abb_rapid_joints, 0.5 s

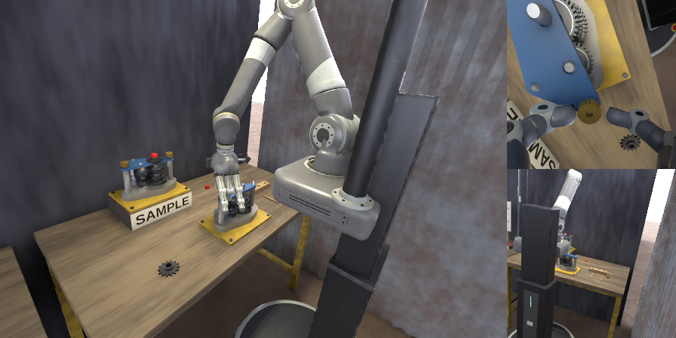R joints 13 27 36 139 -49 29 -102, 386 123 164, 0 -1 -100, -90 44 0, 36, tips 0 -31 158, 30 122 159, 0 28 160, -30 124 157. Torso joints 872. Base. Camera -159 665 589, 56 -74 -37, -77 -63 9
MoveAbsJ [13.2,27.3,36.4,138.7,-48.9,28.5,-101.9], vmax, fine, tool0;
g_MoveTo 35.6;
Set_thumb [0.0,-30.7,158.5];
Set_index [30.3,122.0,159.5];
Set_middle [0.0,28.3,160.4];
Set_ring [-30.3,124.4,157.1];
Set_torso [871.8];
Set_base [0.0,0.0,0.0];

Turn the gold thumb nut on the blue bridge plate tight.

MoveAbsJ [19.4,30.8,43.1,138.6,-58.7,31.8,-136.0], vmax, fine, tool0;
Set_thumb [0.0,-31.3,158.6];
Set_index [30.3,125.8,155.8];
Set_middle [0.0,28.4,160.3];
Set_ring [-30.3,124.2,157.1];
